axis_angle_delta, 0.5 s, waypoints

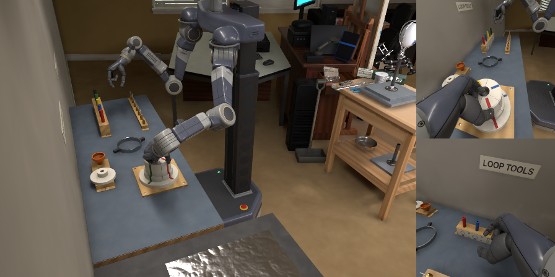R 499 -158 188, 8 48 -88, 100 -5 6, 15, tips 15 26 124, 15 68 125, 6 43 74, -10 40 66, -22 39 59. L 436 436 106, -35 -27 -90, -56 83 -3, 17, tips 15 -25 124, 15 -68 125, 6 -45 63, -10 -43 56, -22 -42 51. Base. Camera 684 1518 885, -32 -79 -53, -93 38 -1

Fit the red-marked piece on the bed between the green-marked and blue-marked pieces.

right position: 0.0 0.0 0.0; gripper: 1.6; thumb: -0.1 -0.1 0.0; index: 0.0 0.0 0.0; middle: 0.0 0.0 0.0; ring: -0.1 0.0 -0.1; little: 0.1 0.0 0.0
left position: 0.0 0.0 0.0; rotation: 0.01 0.99 0.15 0.1; gripper: 2.4; thumb: 0.0 0.5 0.0; index: 0.0 -0.4 0.0; middle: 0.0 0.0 0.0; ring: 0.0 0.0 0.0; little: 0.1 0.1 0.0
base: 0.0 0.0 0.0
